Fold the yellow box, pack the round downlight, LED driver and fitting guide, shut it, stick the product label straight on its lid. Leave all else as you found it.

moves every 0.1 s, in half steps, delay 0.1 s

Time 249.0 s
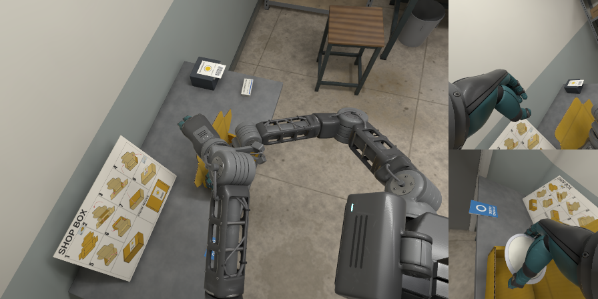C563 R485768355499600499417498444096t515490623i521607623m504608624r488606622e590735385 L472677351475590536551544426022t515472624i521435625m504435625r488435621e493678230

R533504588500466500500
R533504588500466500500
R530504585500468500500t501510502i499494502r500497501
R522502566502474499500
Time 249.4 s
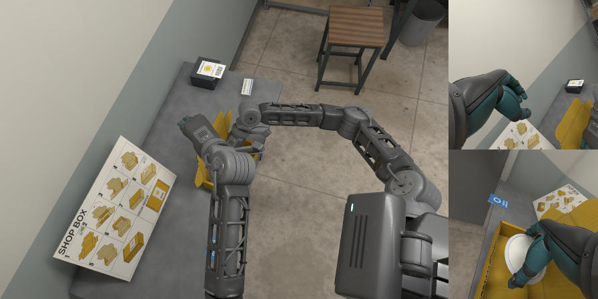C563 R491769373498600498433497426096t515490623i521607623m504608624r488606622e593732387 L472677351475590536551544426022t515472624i521435625m504435625r488435621e493678230

R516502545502482499500
R508500520501490498500
hold
Rt499510502
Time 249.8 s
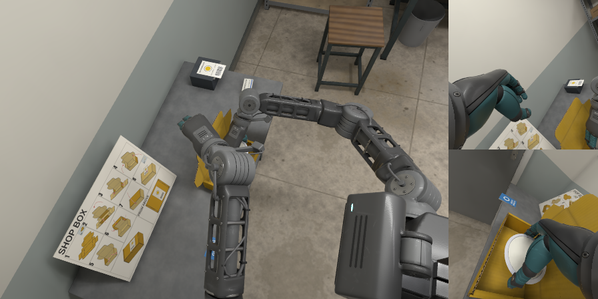C563 R494769381499600498442498419096t516490623i521607623m504608624r487606622e592731388 L472677351475590536551544426022t515472624i521435625m504435625r488435621e493678230

R500500500
hold
R498520501
R494554500
R495580497
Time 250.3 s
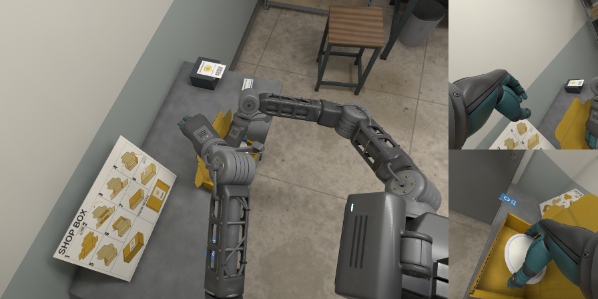C563 R494770381499600499441498419096t516490623i521607623m504608624r487606622e592731387 L472677351475590536551544426022t515472624i521435625m504435625r488435621e493678230

R498582499t498510502
R500566500
R499548502
R498530501501500502500e501504498
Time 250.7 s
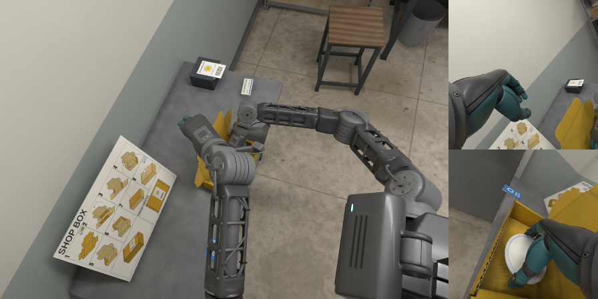C563 R493785380500600498441498419096t515490623i521607623m504608624r487606622e591737385 L472677351475590536551544426022t515472624i521435625m504435625r488435621e493678230

R500520500
R500512500
hold
hold
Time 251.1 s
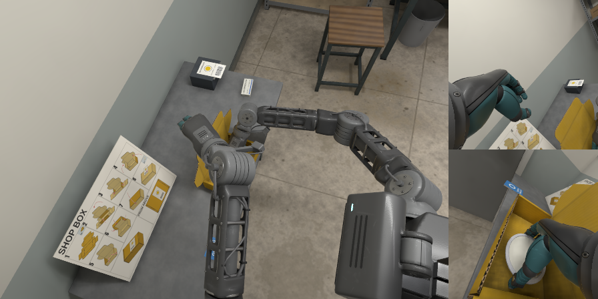C563 R493790381499600498441498419096t515490623i521607623m504608624r487606622e591737384 L472677351475590536551544426022t515472624i521435625m504435625r488435621e493677230

hold
Rt500509502i500495502r501497501
Rm500499500
R499504498t500504501i500497501r500499500
Rt499500500i500499500m500500501r499500500
Rt500499499i500501499m500502499r500502499
hold
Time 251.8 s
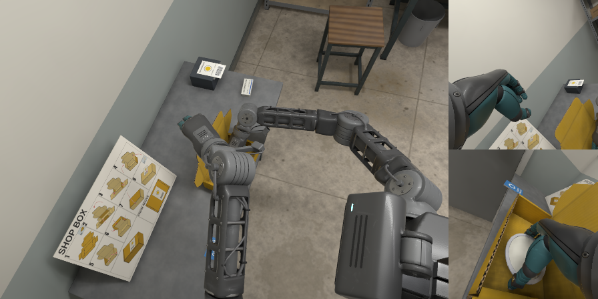C563 R493790381499600498441498419096t515488622i521608623m504608624r487606622e591738384 L472677351475590536551544426022t515472624i521435625m504435625r488435621e493678230

Rt500499499
R499500498t500497499i499503498m500503498r500503498
Rt500497499
Rt500497499i500503498r500505497
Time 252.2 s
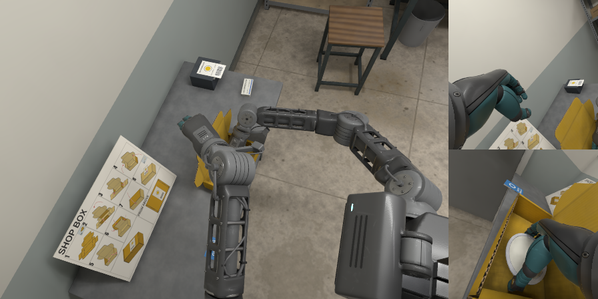C563 R493790380499600498441498419096t515486621i521610621m504611622r487609620e591738384 L472677351475590536551544426022t515472624i521435625m504435625r488435621e493678230

Rt500497499m500502500r500504498
Rt500497499
Rt500497499i500501500r500502499
Rm500501500
R500478500
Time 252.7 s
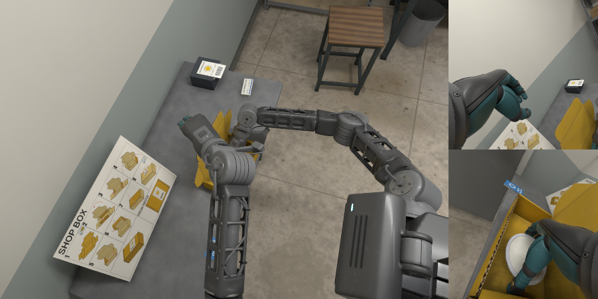C563 R493790380499600498441498419096t515481619i521613620m504613621r487614618e591738384 L472677351475590536551544426022t515472624i521435625m504435625r488435621e493677230

R499440498
R500406500
R504394501
R519400507
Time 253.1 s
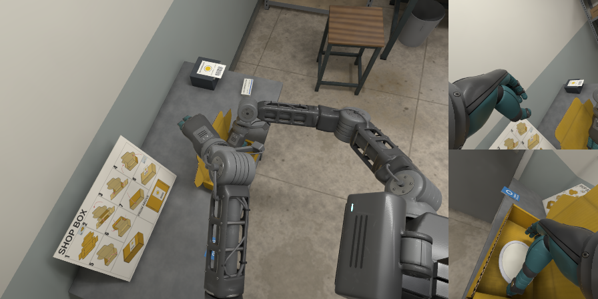C563 R493777380499600499441498419096t515481619i521613620m504614621r487615617e591735386 L472677351475590536551544426022t515472624i521435625m504435625r488435621e493678230

R541410517
R546436520
R529468512
hold
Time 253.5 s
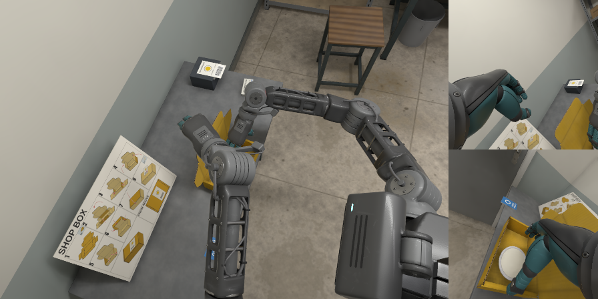C563 R500761383499600499441498419096t515481619i521613620m504614621r487615617e597728389 L472677351475590536551544426022t515472624i521435625m504435625r488435621e493678230

hold
hold
R516498526500512500500t500502501i500499501m500499500r500497502
R533496553500524500500t500505502i500496502m500498501r500494504e546474513
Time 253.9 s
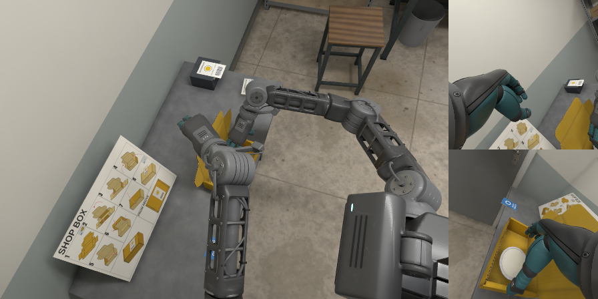C563 R500761383499600498441498419096t515481619i521613620m504614621r487615617e597728390 L472677351475590536551544426022t515472624i521435625m504435625r488435621e493678230

R542496569500530500500t500504502i500494503m500495503r500495503e561464515
R542496569500530500500t500504503i500493504m500495503r500494503e553468511
R539496566500530500500m500495503e554470507
R539496566500532500500t500504501i500495502m500494501r500494501e552466505
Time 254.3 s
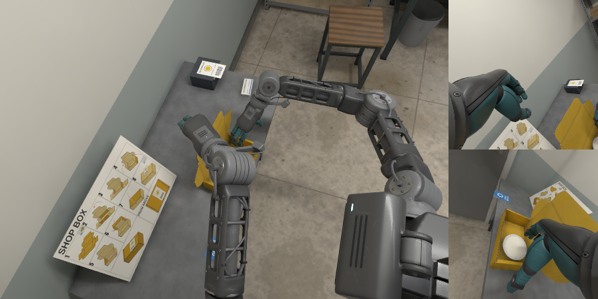C563 R508760396499600499426498433096t515485622i521608623m504609624r487608621e607722392 L472677351475590536551544426022t515472624i521435625m504435625r488435621e493678230

R539498568500532500500t500506502i500496502m500494501e547464504
R538498570500532500500t500503501i500499500m500499500r500495500e541460504
R530502572500532500500t500506502i500497501m500500501r500497500
R523502577500534500500t500506501i500495500m500495500r500496500
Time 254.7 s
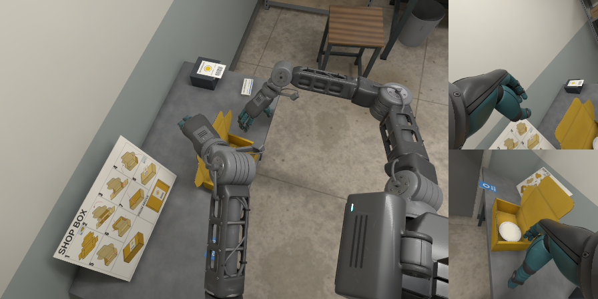C563 R515760409499600499413499450096t515490624i521602625m504604625r487602622e617715393 L472677351475590536551544426022t515472624i521435625m504435625r488435621e493678230

R516506581499536498500t500506500m500495500r500496500
R511510584499538498500t500504500m500491500r500496500
R501514587502538499500t500503500i500497500m500495500r500496500
R496516589502540499500t500505500i500496500m500495500r500496500
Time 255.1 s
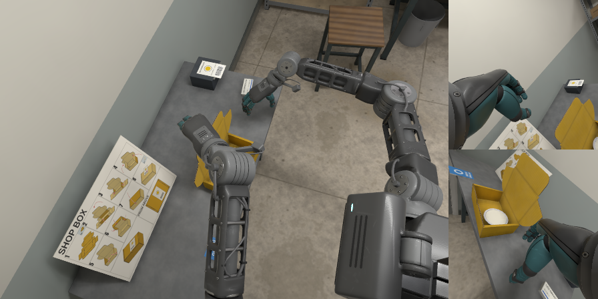C563 R518761426500600499404499474085t515497624i521597625m504597626r487597622e619713393 L472677351475590536551544426022t515472624i521435625m504435625r488435621e493678230

R490516591502540499500i500495500m500496500r500496500
R489518595500542500500t500504500i500496500m500495500r500496500
R488522600500542500500t500504500i500496500m500495500r500496500
R493528602502540499500t500504500i500496500m500495500r500496500
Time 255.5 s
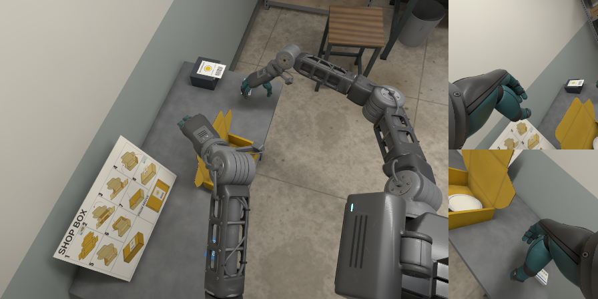C563 R516765445499600499400499502074t515502625i521591626m504591625r487592622e612718393 L472677351475590536551544426022t515472624i521435625m504435625r488435621e493678230

R502536596502528499500t500504500i500496500m500496500r500496500
R510544589502518499500t500502500i500499500m500499500r500497500
R514544573502510499500t499500500m500499500r500499500
R508528541t500503500i500499500m500499500r500499500
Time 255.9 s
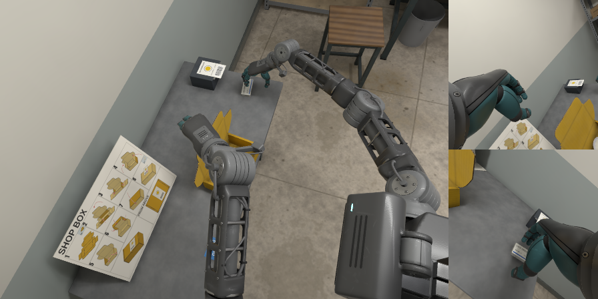C563 R517772463499600499402500520066t515506625i521587626m504587625r487588622e598722392 L472677351475590536551544426022t515472624i521435625m504435625r488435621e493678230

Rt500508500i500495500m500497500
R501502502t501500500i501500500m500499500
R500502500501500498500t500498500i501500500
R498500501i500502500
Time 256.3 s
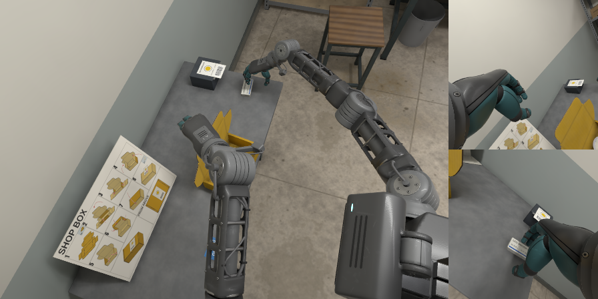C563 R518775467499600500402500521061t515510625i521585626m504586626r487587622e592722391 L472677351475590536551544426022t515472624i521435625m504435625r488435621e493678230

Rt500499500
hold
B506500500
B518500500
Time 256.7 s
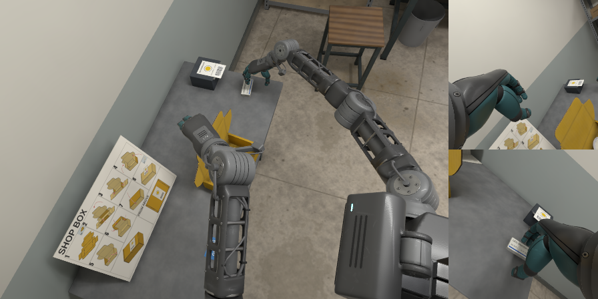C563 R518775467500600500402500521064t515507625i521586626m504586625r487587622e591721391 L472677351475590536551544426022t515472624i521435625m504435625r488435621e493678230

B530500500
B533501500
B523501500
hold
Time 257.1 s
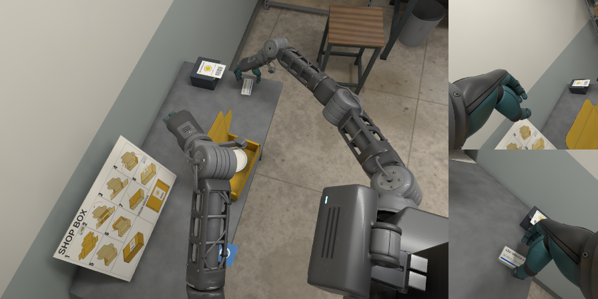C563 R507774471500600500402500521064t515507625i521586626m504586625r487587622e582721394 L461677354474590536551544426022t515472624i521435625m504435625r488435621e484678233

hold
hold
hold
hold
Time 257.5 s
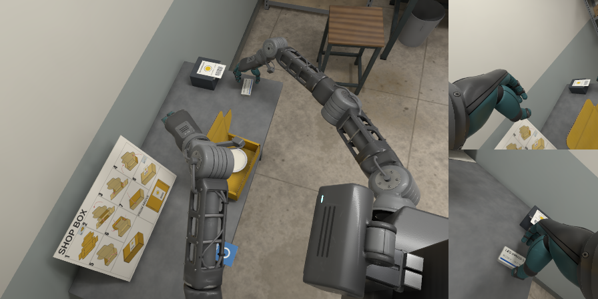C563 R508775471500600500402500521064t515507625i521586626m504586625r487587622e580721395 L461677354475590536551544426022t515472624i521435625m504435625r488435621e482678234

hold
hold
hold
hold
